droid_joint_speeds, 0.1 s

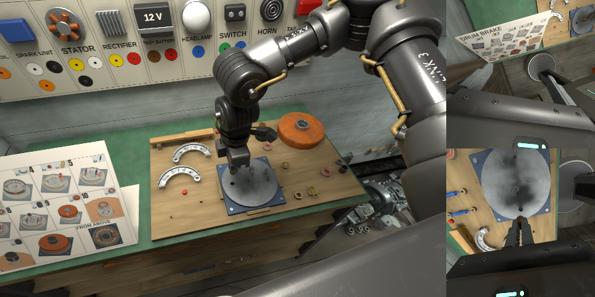R joints 105 21 -116 120 -66 3 100, 443 -158 129, 0 0 -100, -100 8 0, 6. L joints 0 138 35 118 -66 54 121, 373 342 496, 16 -15 -97, -55 -84 4, 110. Torso joints 739. Base. Head -18 50. Camera 124 -24 630, 61 -20 -77, -31 -95 0

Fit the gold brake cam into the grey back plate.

[-0.18, 0.00, -0.01, -0.09, 0.00, -0.15, -0.08, 1.00, -0.01, 0.02, 0.00, -0.02, 0.00, 0.01, 0.00, 0.00, -0.005, 0.000, 0.000, 0.00, 0.00, 0.00]
